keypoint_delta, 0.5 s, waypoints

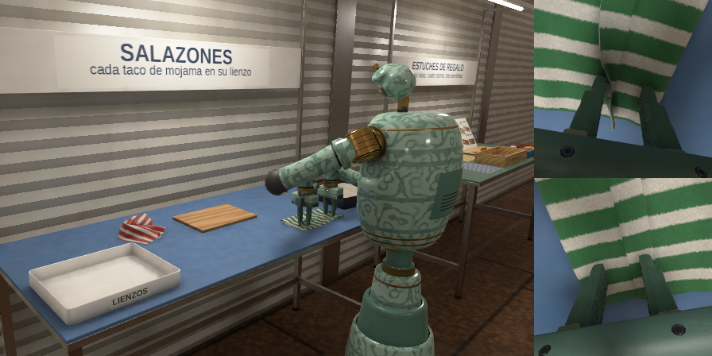R 295 619 1903, 2 100 -1, -70 2 72, 32. L 171 621 1776, 0 100 -1, 70 -1 -71, 32. Base. Camera 643, 1 24 97, 100 -2 0

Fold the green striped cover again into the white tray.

R514502486507498493507502493 L515499485508498494508502494 B500500500
